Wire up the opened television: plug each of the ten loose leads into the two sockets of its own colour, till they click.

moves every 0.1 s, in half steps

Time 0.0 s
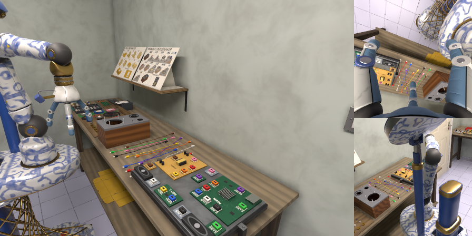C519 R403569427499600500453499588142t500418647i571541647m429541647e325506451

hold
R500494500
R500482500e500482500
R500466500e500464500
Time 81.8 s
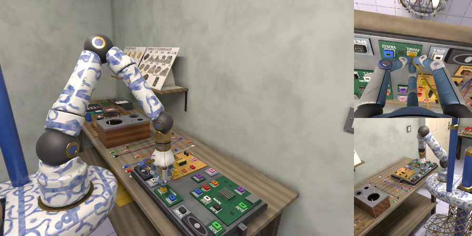C519 R490624416500600500476500597005t500487646i509504646m492503646e437501427

Rt500501501i498500500
Ri497498499
Ri496498499
Rt500501500
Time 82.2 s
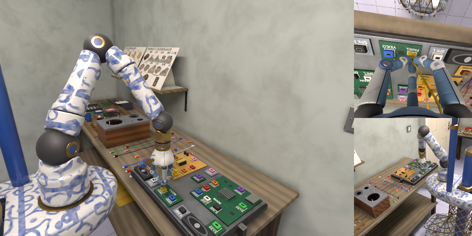C519 R490623416500600500476500597004t500488647i508505646m491503646e436501427

hold
hold
Rt500494499i505502500m496505500
hold
Rt500494499i505503500
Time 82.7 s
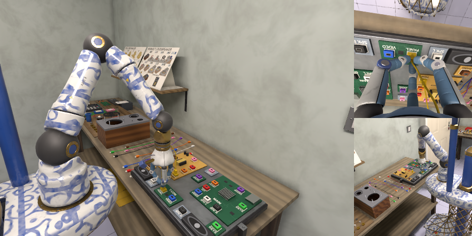C519 R490623416500600500476500597010t500484646i510505646m489506646e436501427

Rt500492500i505503500m496503500
Rt500491500i505503499m495503499
Rt500490500i505503499
Rt500489500i506503500m495503499
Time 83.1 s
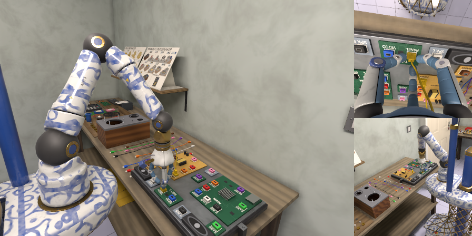C519 R490623416500600500476500597025t500474646i515509645m484509645e436500427

Rt500488501i507504501m494504501
Rt500490501i508505502m493504501
Ri508505501m492504501
Rt500497500i507504501m493504501
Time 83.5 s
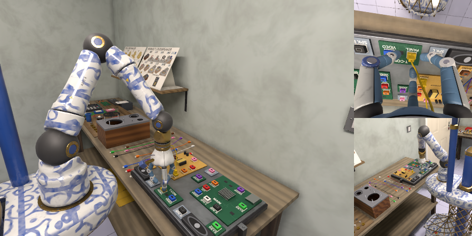C519 R490623416500600500476500597043t500462647i522513646m478513646e436500427

hold
R500496500i501501500m499501500
R500480500i501501500m499501500
R500462500e472486490
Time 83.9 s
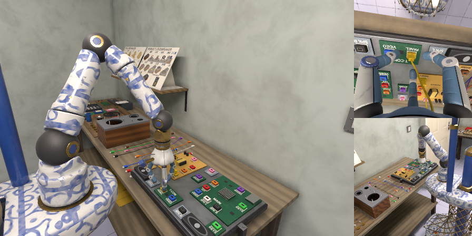C519 R490622416500600500476500597051t500461647i527516647m473516647e435500426

R498444499e459480483
R500430500e455474471
R500416500e450472461
R499406504e446472455
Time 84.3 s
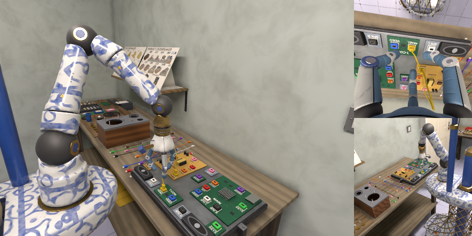C519 R490606416500600501476499597053t500461647i528516647m473516647e425494420

R488408528500506500500e442480466
R476420555499514502500e441494491
R465454585501526504500e448510526
R457486606501536504500e454524551
